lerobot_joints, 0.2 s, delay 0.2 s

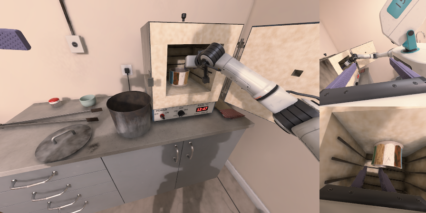R joints 84 43 -59 82 -148 66 -134, 756 -343 303, 91 -19 -36, 20 98 0, 44. L joints 53 45 6 116 -45 80 -26, 309 145 433, -4 -100 -7, -98 6 -20, 128. Torso joints 360. Head -13 33. Camera 157 -20 449, 82 -19 -54, -23 -97 0
{"right_j1.pos": 83.8, "right_j2.pos": 42.7, "right_j3.pos": -58.8, "right_j4.pos": 82.2, "right_j5.pos": -147.9, "right_j6.pos": 66.0, "right_j7.pos": -133.5, "right_grip.pos": 34, "left_j1.pos": 52.9, "left_j2.pos": 45.2, "left_j3.pos": 6.2, "left_j4.pos": 116.4, "left_j5.pos": -44.9, "left_j6.pos": 80.2, "left_j7.pos": -25.8, "left_grip.pos": 100, "t1.pos": 360.0, "pan.pos": -13.0, "tilt.pos": 33.0}

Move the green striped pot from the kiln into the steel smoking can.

{"right_j1.pos": 84.6, "right_j2.pos": 37.6, "right_j3.pos": -60.1, "right_j4.pos": 69.9, "right_j5.pos": -146.9, "right_j6.pos": 60.3, "right_j7.pos": -137.5, "right_grip.pos": 34, "left_j1.pos": 52.9, "left_j2.pos": 45.2, "left_j3.pos": 6.2, "left_j4.pos": 116.4, "left_j5.pos": -44.8, "left_j6.pos": 80.2, "left_j7.pos": -25.8, "left_grip.pos": 100, "t1.pos": 360.0, "pan.pos": -13.1, "tilt.pos": 33.0}
